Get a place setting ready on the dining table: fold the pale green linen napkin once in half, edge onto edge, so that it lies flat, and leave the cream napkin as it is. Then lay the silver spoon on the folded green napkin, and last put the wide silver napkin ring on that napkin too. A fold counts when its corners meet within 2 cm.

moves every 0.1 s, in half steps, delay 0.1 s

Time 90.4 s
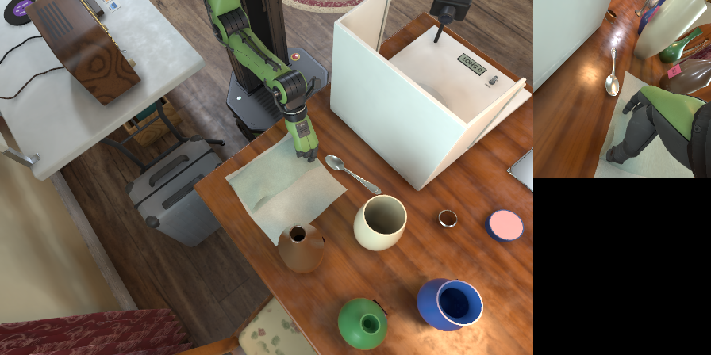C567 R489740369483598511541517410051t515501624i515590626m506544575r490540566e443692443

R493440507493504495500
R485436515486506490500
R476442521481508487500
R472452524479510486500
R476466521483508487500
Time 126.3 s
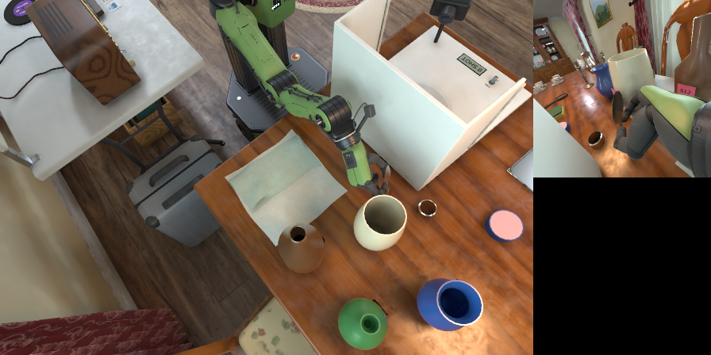C567 R540717330573566482476501403004t518533606i519559608m507545563r490543555e476728412

R472498512504500509500
R472496512504500509500
R472496514504500509500
R472498514504500509500
R474498513504498509500
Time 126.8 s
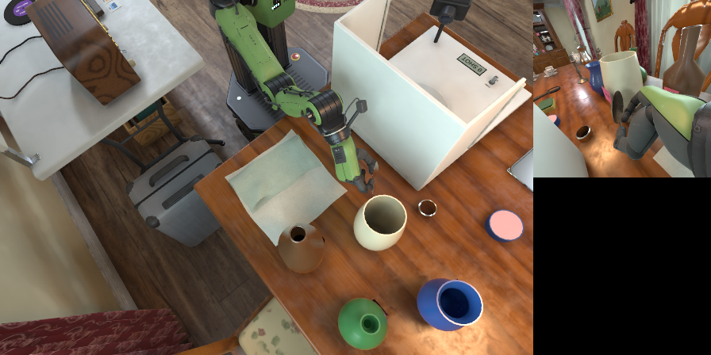C567 R532716333566573485476501403004t518533606i519559608m507545563r490543555e473730411

R478498510504498509500
R485498507
R491498504501500504500
hold
hold
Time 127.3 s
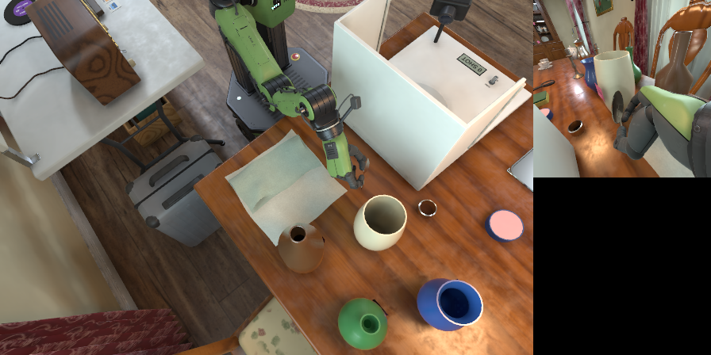C567 R526716335562578487477502403004t518533606i519559608m507545563r490543555e472730411

hold
R504494499500500498500
R511486496497500496500
R523476492495498493500
R536468487492498489500
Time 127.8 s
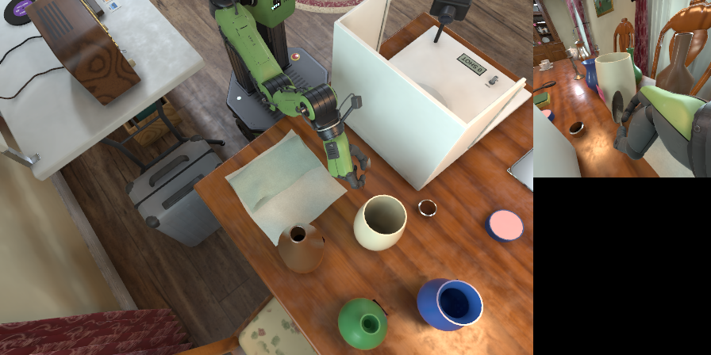C567 R528714335563577486477501403004t518533606i518559608m507545563r490543555e472729410

R551468480490500481500
R562472474489500476500
R568486473489502474500t500504497i501494497
R566498473488502472500t500506497i501493497
R561510476488502472500t500507496i501492496
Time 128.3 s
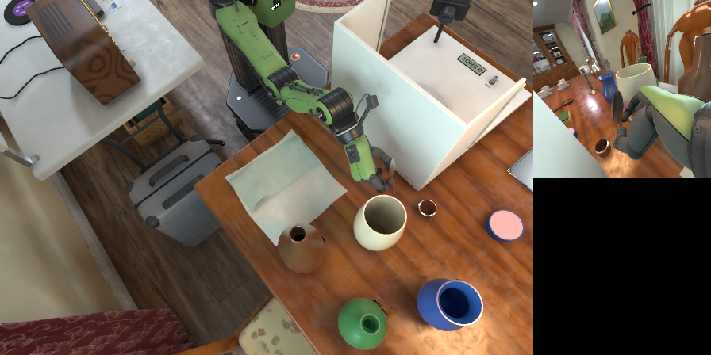C567 R543708328576562480477497403004t518533606i518559608m507545563r490543555e477723412

R555514477489500476500t501508495i502491495
R545520481492500481500t501510495i502490495
R536524485493498487500t501511494i502488494
R526528489t501509495i501490495
R517530493498498498500t501505497i501494497
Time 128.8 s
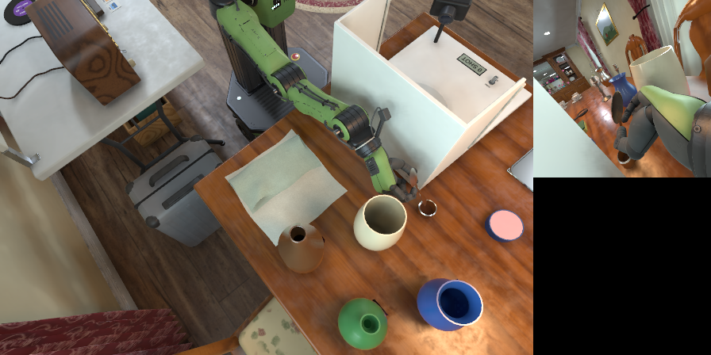C567 R557712323586546477477494403004t517533606i518559608m507545563r490543555e481722414

R509528496t501504497i501495497
R504528499498498502500
R500522500499498504500
R500518500501498504500t500504497
R500512500501500504500
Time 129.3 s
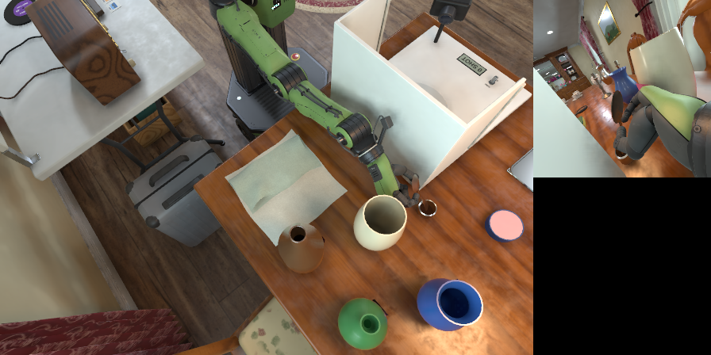C567 R559719322585547477478492403004t518533606i518559608m507545563r490543555e481723414

R500508502
R498502502500500502500
R496500501
R492498502502502500500
R491500504504502501500
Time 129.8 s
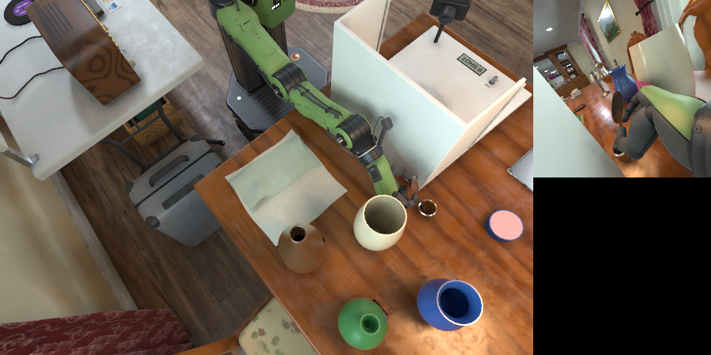C567 R558721323584549478478492403004t518533606i518559608m507545563r490543555e481723414

R489498504506502501500
R488496502507502503500
R488496502507502503500
R490496502507502505500
R490496502505500507500
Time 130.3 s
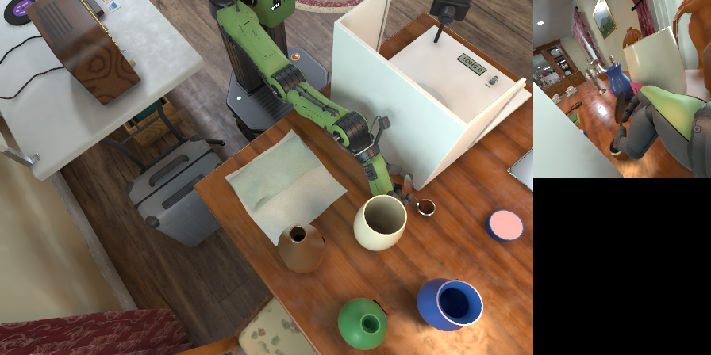C567 R555720323583552479477498403004t518533606i518559608m507545563r490543555e480724414

R491492504504498509500
R491494504504498511500
R491494504504498511500
R489496504504498509500
R489496504504498509500
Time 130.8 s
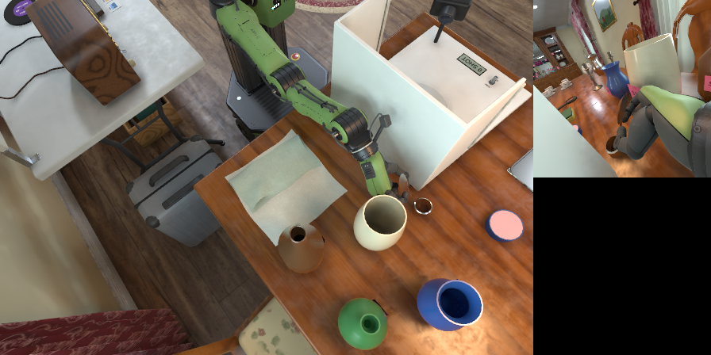C567 R552719324578560482478500402004t518533606i518559608m507545563r490543555e480721413

R487496505504498509500
R485496507502498508500
R483496507502498508500
R485498507502498508500
R489496504
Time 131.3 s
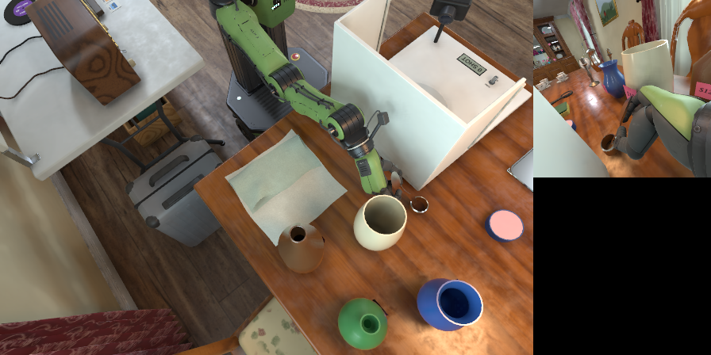C567 R548719326574566485480500402004t518533606i518559608m507545563r490543555e479721412

R493500503
R496500501500500502500
R500500500
hold
hold
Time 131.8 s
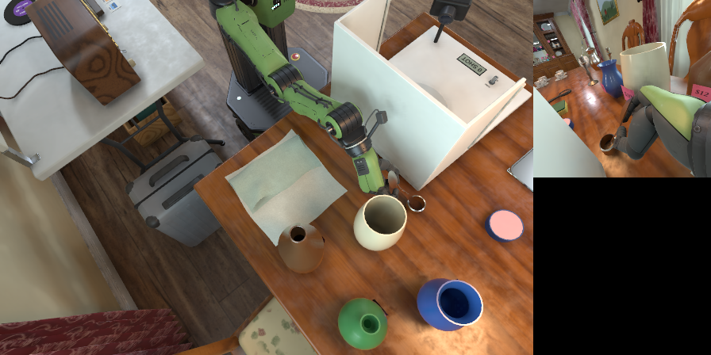C567 R547719326572568485480500402004t518533606i518559608m507545563r490543555e479721412

hold
R500498500498498502500
R500498500497496507500
R500496500496492509500
R500496500494492511500
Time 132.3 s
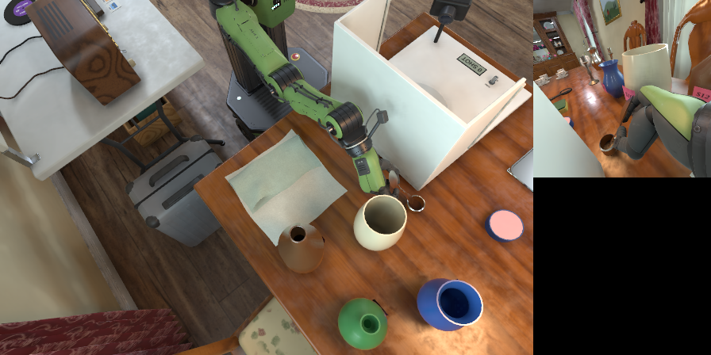C567 R547719326570570486482498402004t518533606i518559608m507545563r490543555e479720412

R498496500492490514500
R496494501495490515500
R492494502497492515500
R490494502501494514500
R489494504505494513500
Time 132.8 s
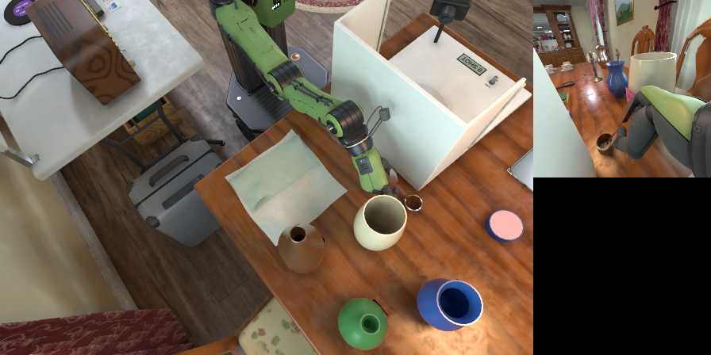C567 R545718327562577488491492401003t518534606i518559608m507545563r490543555e479717411

R487492505505496513500
R484494503506496511500
R482496503506496511500
R483496505504496511500
R483496505504496509500
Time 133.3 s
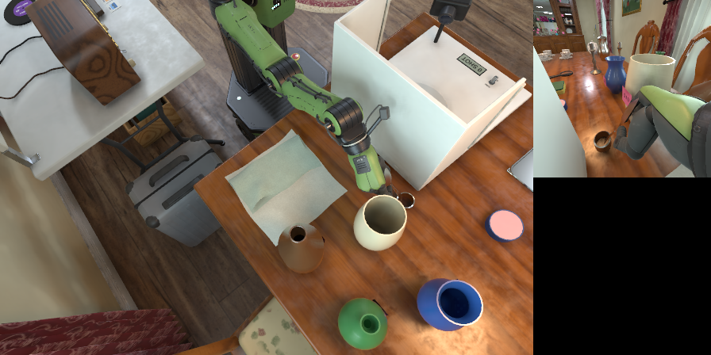C567 R541717328553584494496496400003t518534606i518559608m507545563r490543555e478711410

R483496505503498507500
R483498507503498507500
R485498507501498506500
R489498504501498504500
hold
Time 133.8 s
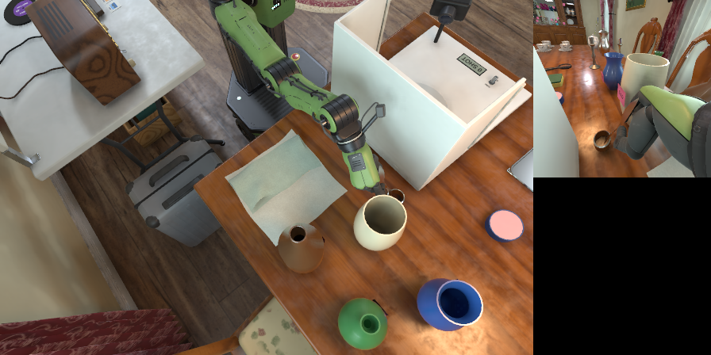C567 R537716329548588497498498400003t518534606i518559608m507545563r490543555e477710409

R496498501500500502500
R498500500
hold
hold
R498500500
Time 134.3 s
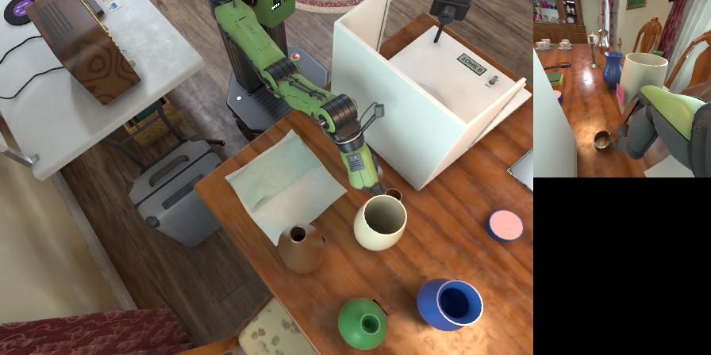C567 R536716329547588498498498400003t518534606i518559608m507545563r490543555e477710409

R496500501
R491500504502502500500t499503498
R487498505502502502500
R481498508502502502500
R479498508502504502500
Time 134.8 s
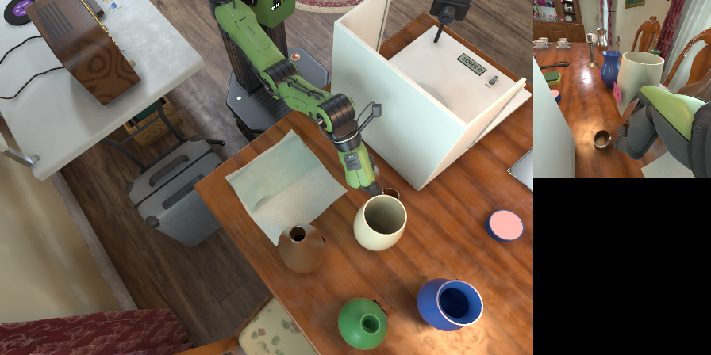C567 R534716330546589498497499400003t517534606i518559608m507545563r490543555e477712409

R477500508
R478500510502502502500
R478500510503502504500
R479500508
R481498508500502502500
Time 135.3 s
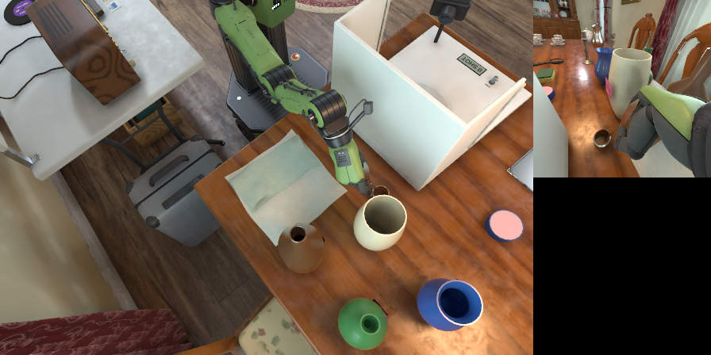C567 R528716332545589498494501400003t517534606i518559608m507545563r490543555e474716409

R483498507500502502500
R487500507
R493500503
hold
hold
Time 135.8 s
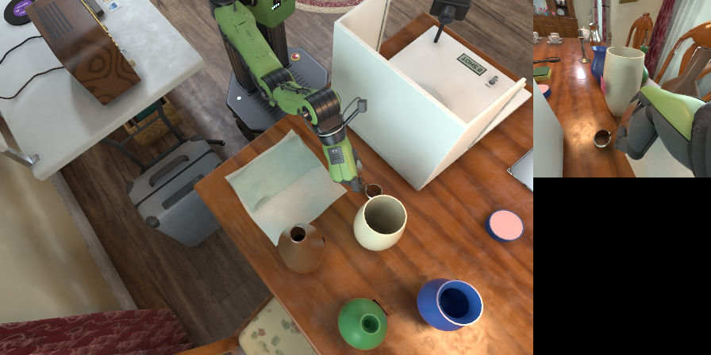C567 R524716334544590498493501400003t517534606i518559608m507545563r490543555e473719408

hold
hold
R500496500
R500484500e498486502
R500470502e500472500
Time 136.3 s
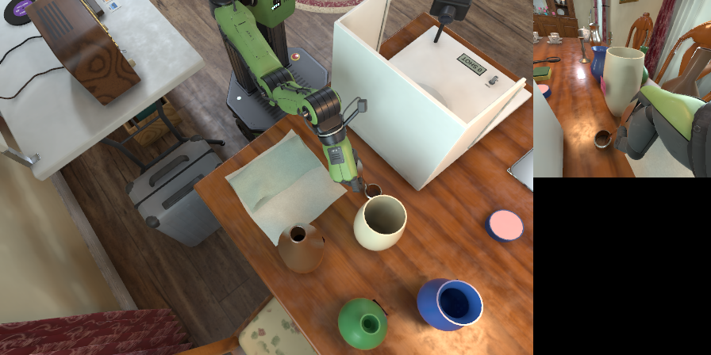C567 R524716334544590498493501400003t517534606i518559608m507545563r490543555e473719408

R498456502e500460500
R500452500e500456500
R500458500e500460500
R500466500i501493497e500466500
R500470500t501504498e498470502
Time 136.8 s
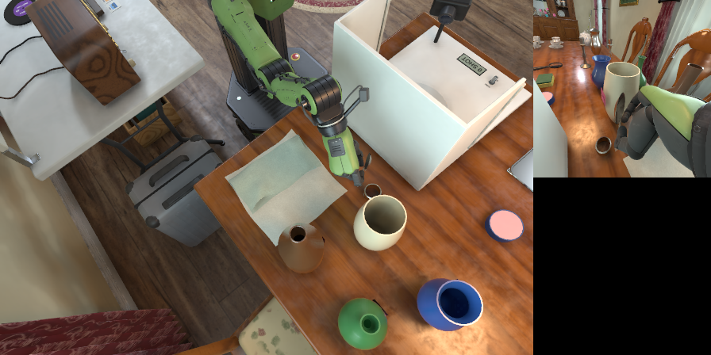C567 R524705334544590498493501400000t517535605i519556606m507545563r490543555e473709408

R500464500t501504499i500496499e500464500
R500466500t501504499i500497499e500466500
R500470502t501504499i501497499e500470500
R500468500t500501503i500499503m500498512r500497511e498468502
R500510500t500502503e498506502
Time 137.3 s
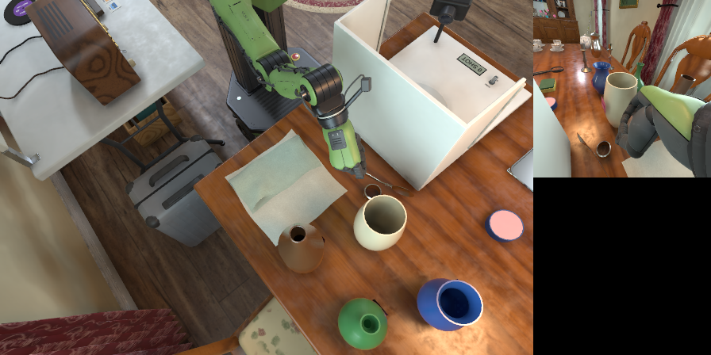C567 R524696334544590498493501400000t518539604i520551605m507545563r490543556e473700408

R500524500t500503502e500524500
Rt500501499i500499499r500500502
Rt501504497i501495497m500501499r500500499
Rt501507495i501493495m500500497r500500497
R500498502t500504498i500496498m500500497r500500497
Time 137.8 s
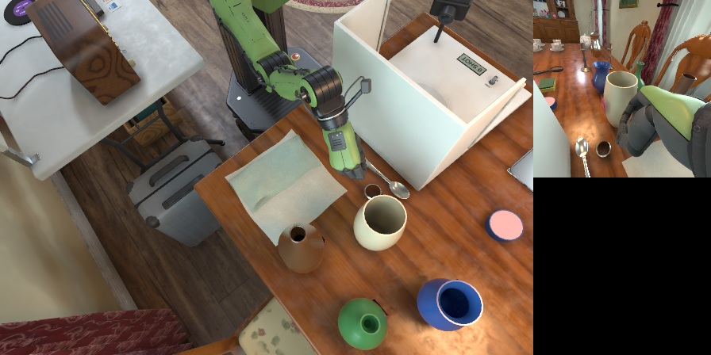C567 R524698334544590498493501400000t518540606i520551608m507544574r490540565e473701408

R500490498t500502499i500498499m500500497r500500497e500488500
R500470500i500499499m500500497r500500497e500470500
R500452502m500500497r500501498e500456500
R500444502e502448500
R500450500t501502499r500501499e500450500
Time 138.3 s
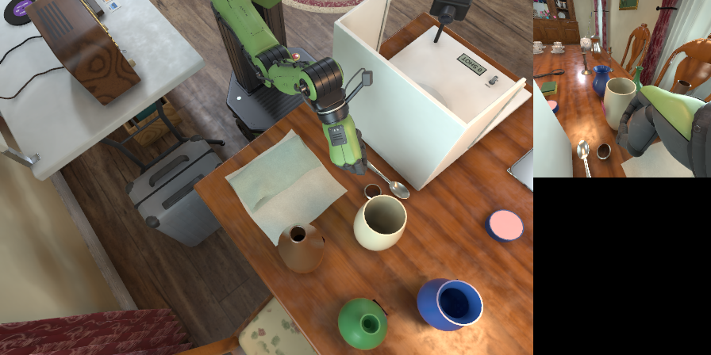C567 R524690334544590498493501400000t517540606i519551607m507543569r490541561e473695408

R500452500e500452500
R500456500e500456500
R500454500t500501499e500454500
R500458500e500456500
R500464500e500464500
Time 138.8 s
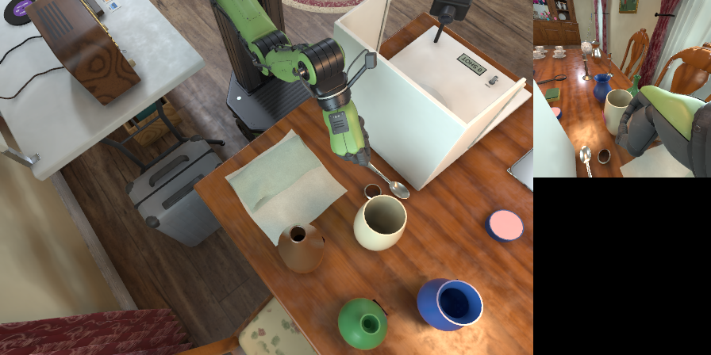C567 R524678334544590498493501400000t517539606i519551607m507543568r490541560e473682408

R500480500e500478502
hold
hold
hold
hold
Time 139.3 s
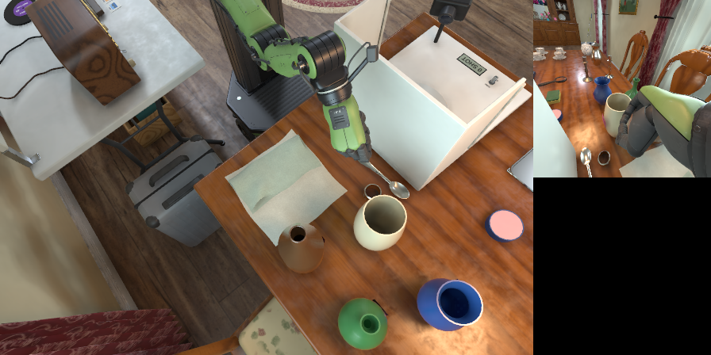C567 R524674334544590498493501400000t517539606i519551607m507543568r490541560e473677408

hold
Rt501498504i500502504r500500501
Rt499482515i496520516m500500502r500499503
Rt493459518i494546518m500499504r500499505
Rt496455511i497549509m499500506r500499505
Rt501470503
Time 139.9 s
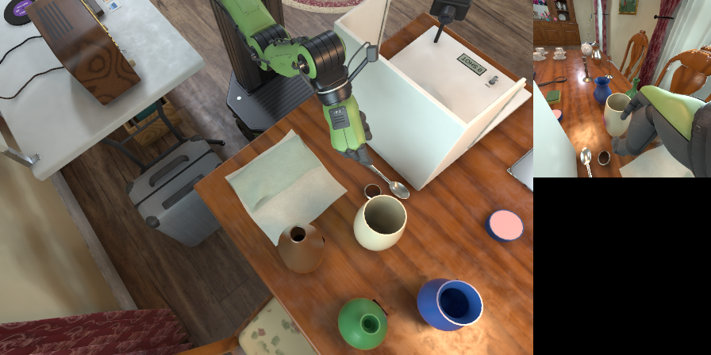C567 R524674334544590498493501400038t514511624i514585627m507543571r490540564e473677408

Rt503486498
Rt501495499
hold
hold
Rt500499500
hold
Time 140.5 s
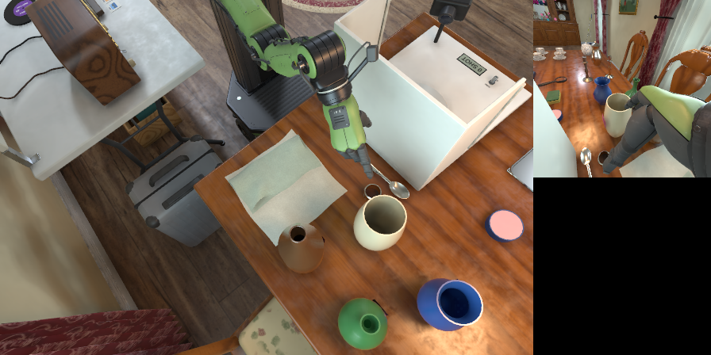C567 R524674334544590498493501400071t515488623i515605624m506543575r490540566e473677408

R502502500498500498500
R502508500493500497500
R504518499488502492500
R506526499479502488500
R507532505473500485500
R506538511470500481500
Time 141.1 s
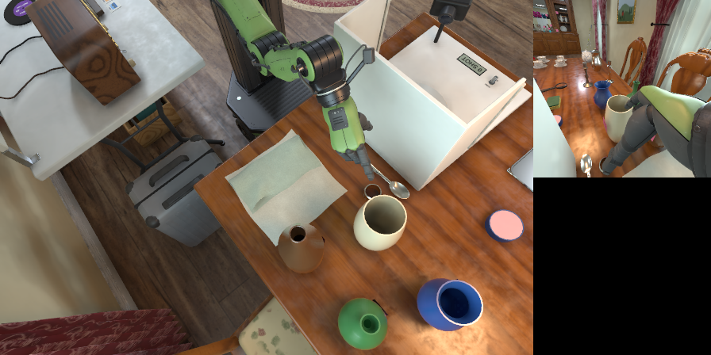C567 R525677333549587490492492401072t515488623i515605624m506543575r490540566e472686409

R506550519470500479500
R505570524472498481500
R505588524479498484500
R505600517490498488500
R507602513496498491500
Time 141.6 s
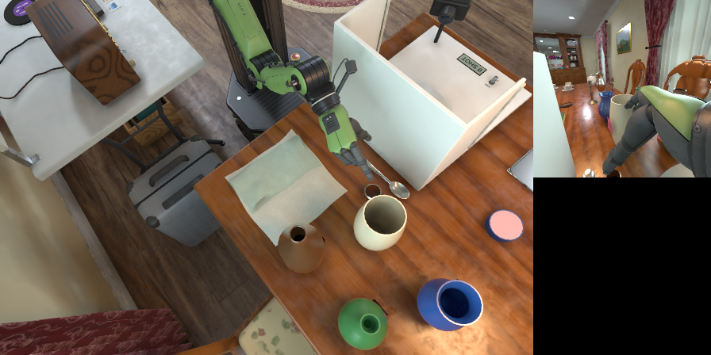C567 R526693337562572470490469405072t515488623i515605624m506543575r490540566e464714420

R509596515498498490500
R508590519500498490500
R508584521500498490500
R508578521498498490500
R508572519496496489500
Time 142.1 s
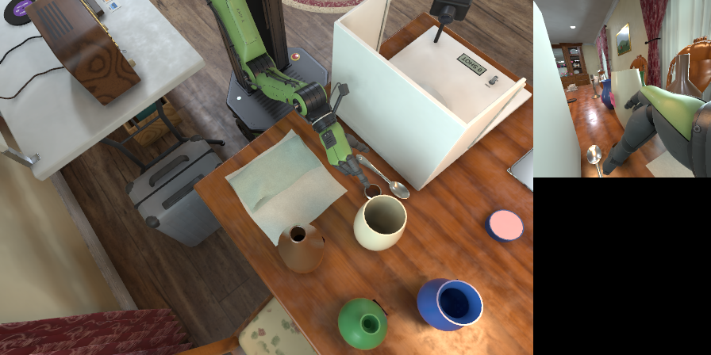C567 R528717341569566470489468406072t515488623i515605624m506543575r490540566e457728431

R505564515494496491500
R504556509
R503546504498498498500
R500536500
R500526500
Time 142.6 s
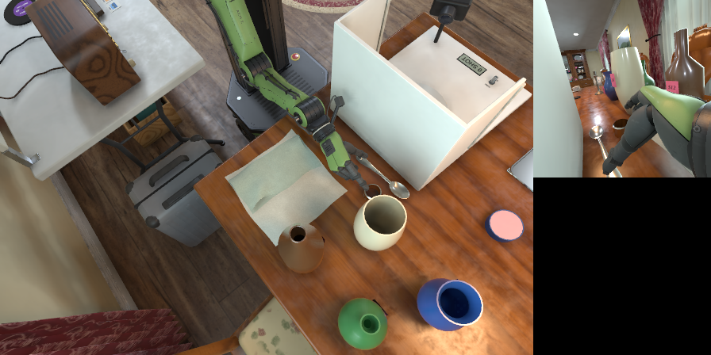C567 R530733345574560469489466407072t515488623i515605624m506543575r490540566e454735439

R500514500
R500510500
hold
R496506501t497499500
R491506506
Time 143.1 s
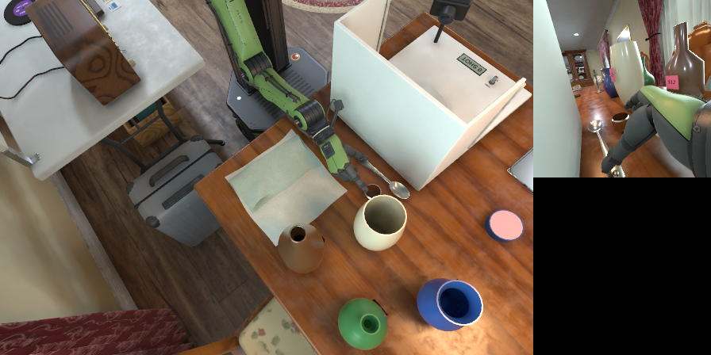C567 R530737345574560469489466407071t517489623i515605624m506543575r490540566e453735439

R485506515500500502500t496498499
R480504522
R475504529t494495498
R470504536t493495498
R471504538t493495498
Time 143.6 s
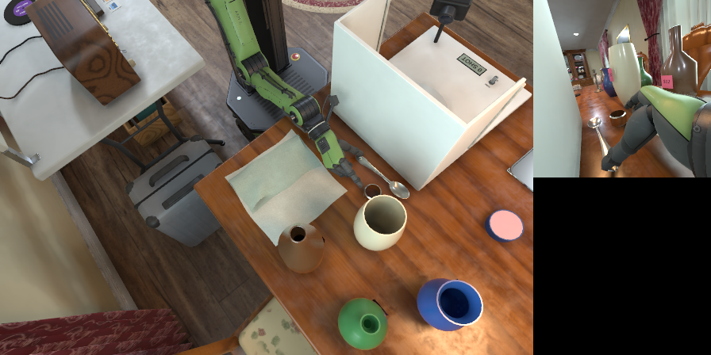C567 R526737349574560469489466407069t518490624i515605624m506543575r490540566e449738443

R471502538t497498499
R471502538
R471502538
R474502535
R479500530t497499500
